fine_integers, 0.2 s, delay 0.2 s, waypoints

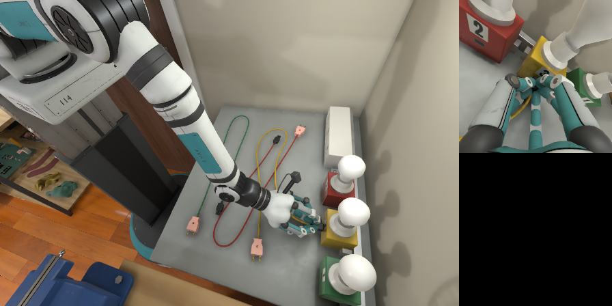R 770 49 47, 84 18 -51, 4 -96 -27, 12, tips 0 -13 146, 13 -4 145, 8 11 145, -9 13 145, -14 -4 145. Camera 743 -191 633, -40 48 -78, 86 48 -15
77043,4920,4665,-25233,1306,-13914,1221,0,-1346,14554,1273,-415,14522,769,1060,14517,-860,1321,14496,-1424,-426,14518

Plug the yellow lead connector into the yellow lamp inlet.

78133,5141,5065,-25026,1256,-14209,2255,0,-1934,14664,1772,-586,14639,1127,1576,14686,-1252,1735,14821,-2103,-679,14812
